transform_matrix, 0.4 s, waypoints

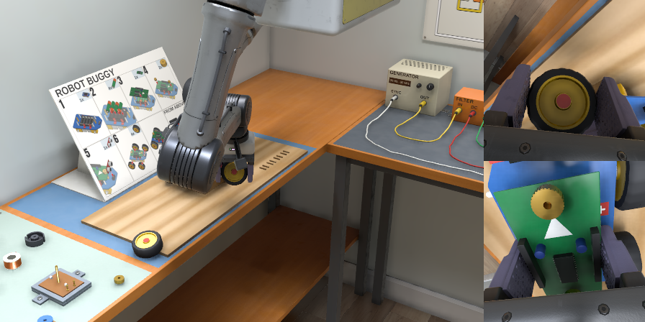R 339 -14 927, 0 0 -100, 99 -14 0, 63. L 212 38 940, 7 -11 -99, 84 55 0, 64. Base. Camera -602 1199 1672, 51 -74 -44, -83 -56 -1
right matrix: 0.144 0.989 -0.005 0.339 0.990 -0.144 0.001 -0.014 0.000 -0.005 -1.000 0.927; gripper: 0.063
left matrix: -0.543 0.837 0.069 0.212 0.830 0.548 -0.109 0.038 -0.129 -0.002 -0.992 0.940; gripper: 0.064
base: 0.000 0.000 0.000

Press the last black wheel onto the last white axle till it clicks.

right matrix: 0.145 0.989 -0.009 0.339 0.989 -0.145 0.002 -0.014 0.001 -0.009 -1.000 0.927; gripper: 0.048
left matrix: -0.785 0.546 0.292 0.214 0.511 0.838 -0.193 -0.007 -0.350 -0.002 -0.937 0.946; gripper: 0.052
